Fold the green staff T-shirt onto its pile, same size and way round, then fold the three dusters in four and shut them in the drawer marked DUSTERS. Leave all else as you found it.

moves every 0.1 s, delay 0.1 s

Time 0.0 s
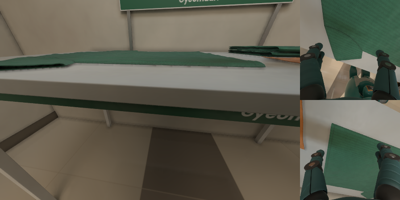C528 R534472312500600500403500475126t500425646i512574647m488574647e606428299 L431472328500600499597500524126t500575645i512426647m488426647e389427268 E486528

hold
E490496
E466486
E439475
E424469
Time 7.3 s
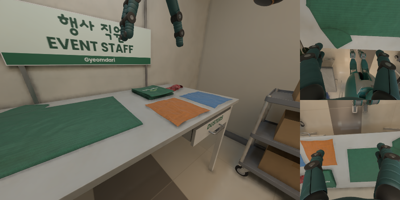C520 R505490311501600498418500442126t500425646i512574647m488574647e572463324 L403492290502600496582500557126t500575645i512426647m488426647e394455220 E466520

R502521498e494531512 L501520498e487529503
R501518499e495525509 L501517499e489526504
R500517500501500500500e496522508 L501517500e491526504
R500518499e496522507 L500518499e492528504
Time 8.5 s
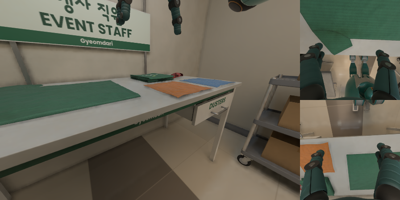C520 R502483313500600500418500443126t500425646i512574647m488574647e566459335 L400483293501600498582500557126t500575645i512426647m488426647e381456228 E466520

R501512500e498515502 L500511500e498516501
Re498510502 L500505500501500500500e499510500
hold
L501499500
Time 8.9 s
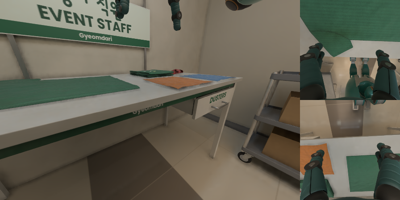C522 R504477318500600500418500443126t500425646i512574647m488574647e566454340 L402477297501600500582500557126t500575645i512426647m488426647e382451233 E466520

hold
R499502500500500500500 L500502500
Rt500501500i500499500m500499500 Lt500499500i500501500m500501500
R499501501500501500500 L500501499
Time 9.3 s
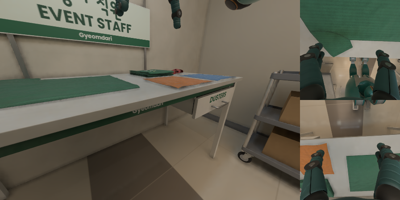C522 R504476318500600500418500443126t500425646i512574647m488574647e566453340 L402476297501600499582500557126t500575645i512426647m488426647e382450233 E466520

R499502502500503500500e503496499 L500502497500502500500e499498496
R498503504500505500500t500502501i500499501m500499501e505494498 L499503496500505500500t500498501i500502501m500502501e498495493
R498503506500506500500t500506502i500495501m500495501e505495498 L498504494500506500500t500494503i500505502m500505502e497495492
R497504508500508500500t500504501i500497501m500497501e504495498 L498504493500508500500t500496501i500503501m500503501e496496489
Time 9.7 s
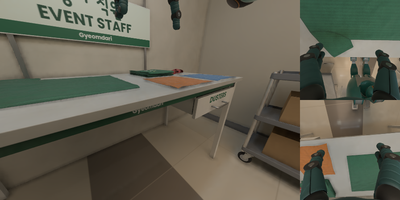C522 R503477319500600500415500447126t500427646i512572647m488572647e568451339 L401477296501600499585500553126t500573646i512428647m488428647e381449230 E466520

R496505509500509500500t500512504i500491503m500491503e505492497 L499505492500509500500t500488503i500509502m500509502e496493487
R495507510500511500500t500501499i500498499m500498499e505492497 L499507491500511500500t500500498i500502499m500502499e496493486
R494508511501512500500e504492497 L498507489500512500500t500501497e496492486
R493509512501514500500t500497497e502495498 L497508488500514500500t500502497i500500498m500500498e495493483
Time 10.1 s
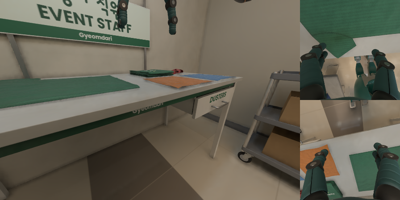C522 R501480324500600500407500462115t500433647i512566648m488566648e569448338 L401480291500600499593500538117t500567647i512434648m488434648e379446224 E466520

R493509513500515500500t500501498i500499498m500499498 L498510487500515500500t500498499i500502499m500502499e495495482
R493510514500516500500t500503499i500497499m500497499 L498511486500516500500t500496500i500503499m500503499e495498483
R493512514500516501500t500504500i500496500m500496500 L498511486500516500500t500495500i500504500m500504500
R493512514500516501500t500504500i500495500m500495500 L498511486500516500500i500504500m500504500
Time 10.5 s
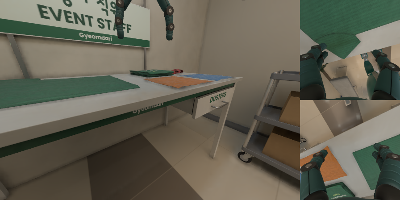C522 R498484329500600500402500482112t500435646i512564647m488564647e569449339 L400484286500600499598500518112t500565646i512436647m488436647e377445217 E466520

R493511514500516500500t500504500i500495500m500495500 L498511487500516500500t500496500i500505500m500505500
R493512514500516500500t500509500i500495500m500495500 L498512487500515500500t500493500i500505500m500505500
R493513514500516500500t500508500i500495500m500495500 L498512487500515500500t500497500i500505500m500505500
R493513513501515500500t500508500i500495500m500495500 L498512487500516500500t500492500i500505500m500505500
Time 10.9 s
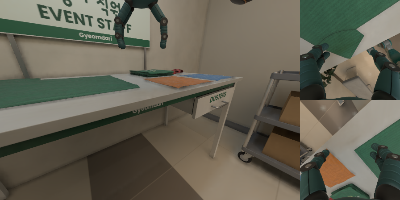C522 R495489335500600500400500506099t500442646i512558647m488558647e567451339 L399489280500600499600500494100t500558646i512442647m488442647e375447211 E466520

R492513513501515500500t500506500i500494500m500494500 L498513488500516500500t500493500i500505500m500505500
R492513513500516500500t500506500i500495500m500495500 L499514488500516500500t500492500i500505500m500505500
R493513513500516500500t500505500i500494500m500494500 L499514487499516500500t500494500i500506500m500506500
R493513513500516500500t500506500i500495500m500495500 L499513487500516500500t500494500i500505500m500505500
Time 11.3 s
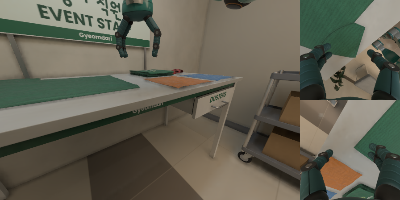C522 R492494341500600500405500530085t500450646i512552646m488552646e564453341 L399494275500600500596500470086t500551646i512448647m488448647e374450205 E466520

R493514513500516500500t500505500i500494500m500494500 L498513488500515500500t500495500i500506500m500506500
R493514513501516500500t500506500i500495500m500495500 L499514488500515500500t500494500i500505500m500505500
R492514513501515500500t500505500i500494500m500494500 L500514488500516500500t500495500i500506500m500506500
R492515512500515501500t500506500i500495500m500495500 L499514488500515500500t500494500i500505500m500505500e499501485
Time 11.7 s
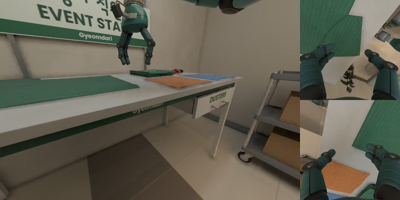C522 R489500346500600500414500552073t500456646i512546646m488546646e561456341 L398500269500600500586500449073t500544646i512454647m488454647e373452199 E466520

R493515512500515501500t500505500i500495500m500495500 L499515488500515500500t500495500i500506500m500506500e500500487
R493515511500514500500t500504500i500495500m500495500 L500516489500514500500t500496500i500505500m500505500
R494515511500513500500t500505500i500495500m500495500 L500515490500513500500t500495500i500505500m500505500
R494514510500512500500t500505500i500495500m500495500 L499513491500512500500t500495500i500505500m500505500
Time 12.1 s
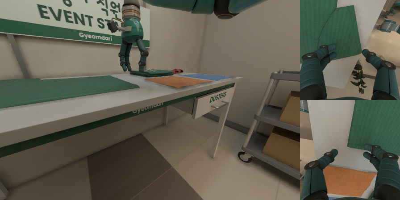C522 R485507351500600500428500569061t500462646i512540646m488540646e559459342 L398507264500600500573500431062t500538646i512460647m488460647e373453194 E466520

R495512508501511500500t500505500i500495500m500495500e494502501 L500512492499511500500t500495500i500505500m500505500
R496510507501509500500i500495500m500495500e497500500 L500511493499509500500i500505500m500505500
R496509506500507500500t500503500i500495500m500495500 L500509494500507500500t500497500i500505500m500505500
R497507505500506500500t500501500i500499500m500499500 L500507496500506500500i500501500m500501500
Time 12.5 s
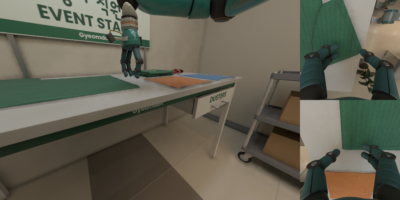C522 R483511355500600500439500579051t500467646i512535646m488535646e556460342 L398511261500600499561500421051t500533646i512466647m488466647e373452191 E466520

R498507503500505500500t500507498i500496499m500496499 L500507497500505500500t500492498i500505499m500505499
R499503502t500501500i500497500m500497500 Lt500499500i500501500m500501500
Rt500505499i500496500m500496500 L500501499t500495499i500505499m500505499
Rt500497501i500499501m500499501 Lt500503501i500501501m500501501
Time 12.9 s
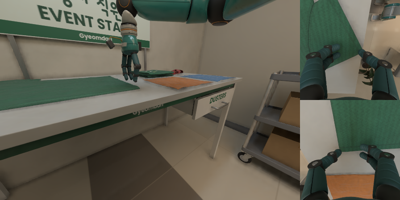C522 R483515356500600500444500583043t500470645i512531646m488531646e556462342 L398515260500600499557500418043t500529645i512469646m488469646e373454190 E466520

hold
hold
R499503500t500499500 L500503500
R499507500 L500507500
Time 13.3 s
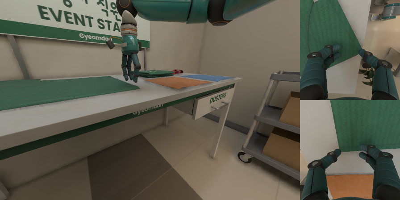C522 R483515356500600500444500583045t500468646i512530647m488530647e556462343 L398515260500600499557500418044t500531646i512470647m488470647e373454190 E466520

R499510499 L500510500
R499511499 L500511500
R499511499 L500511500
R499511499 L500511500
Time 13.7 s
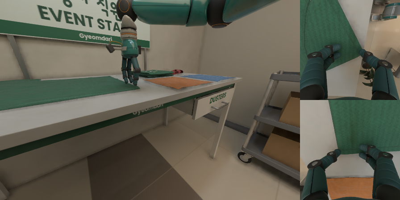C522 R482519356500600500443500583045t500469646i512530647m488530647e556464343 L398519259500600499557500418045t500531646i512470647m488470647e372456190 E466520

R499508500 L500508500
hold
hold
R500501500
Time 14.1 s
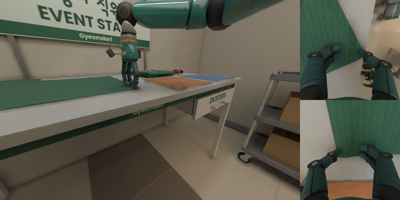C522 R482522356500600500443500583044t500469646i512530647m488530647e555465343 L398522259500600499557500418045t500531646i512470647m488470647e372457190 E466520

R500502500m500501500 L500501500
R500503500 L500503500
R500503500i500501500
Rm500501500
Li500500499m500500499
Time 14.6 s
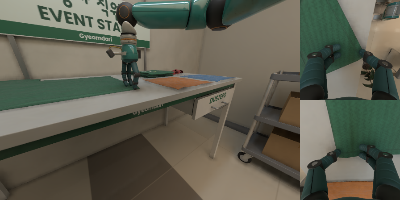C522 R482522356500600501444499583044t500469646i512530646m488530646e555466343 L398522260500600499557500418044t500531645i512470646m488470646e372457190 E466520

Ri500501500 Lt500501500
Rt500501500i500500499 Lt500499499i500501499m500501499
Rt500505499i500496500m500497500 Lt500495499i500504499m500504499
Rt500511498i500492499m500492499 Lt500490498i500508499m500508499
R500501499t500519494i500486497m500486497 Lt500483495i500514497m500514497
Rt500524491i500480495m500480495 Lt500476491i500520495m500520495
Rt500518494 Lt500481493
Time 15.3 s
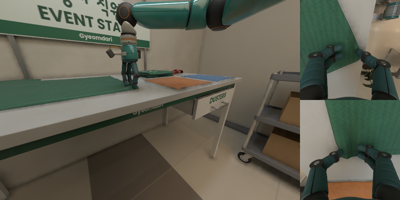C522 R482522356500600500443499583021t500483642i512521645m488521645e555466343 L398523259500600499557500418022t500518642i512480644m488480644e372457190 E466520

Rt500507499i500491499m500491499 Lt500491498i500510498m500510498
Rt500498503i500498501m500498501 Lt500501503i500502501m500502501
Rt500496504i500501502m500500502 Lt500504504i500499502m500499502
Rt500494504i500503502m500503502 Lt500506504i500496502m500496502
